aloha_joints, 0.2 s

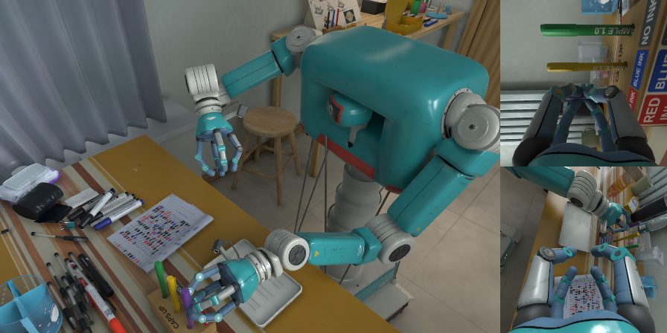R joints 59 33 -29 106 75 -77 83, 492 -25 188, 20 73 -66, 96 -28 -1, 34, tips 0 -23 123, 24 0 123, 0 24 123, -24 0 123. L joints 31 -4 -1 89 -29 -28 69, 683 191 107, 100 2 -3, -1 -71 -71, 8, tips 0 9 121, 10 0 122, 0 -12 122, -12 0 122. Torso joints 325. Base. Camera 787 529 680, -44 -66 -61, -83 55 0
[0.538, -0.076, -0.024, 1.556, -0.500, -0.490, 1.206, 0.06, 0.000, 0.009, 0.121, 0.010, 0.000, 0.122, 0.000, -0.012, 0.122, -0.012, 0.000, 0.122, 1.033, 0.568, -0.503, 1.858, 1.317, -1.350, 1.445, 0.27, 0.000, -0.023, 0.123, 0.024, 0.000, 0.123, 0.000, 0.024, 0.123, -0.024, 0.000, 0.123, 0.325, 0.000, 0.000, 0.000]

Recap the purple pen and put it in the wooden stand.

[0.517, -0.097, -0.010, 1.537, -0.541, -0.429, 1.219, 0.00, 0.000, 0.006, 0.119, 0.004, 0.000, 0.118, 0.000, -0.006, 0.118, -0.006, 0.000, 0.119, 1.033, 0.568, -0.503, 1.858, 1.317, -1.350, 1.445, 0.27, 0.000, -0.023, 0.123, 0.024, 0.000, 0.123, 0.000, 0.024, 0.123, -0.024, 0.000, 0.123, 0.325, 0.000, 0.000, 0.000]
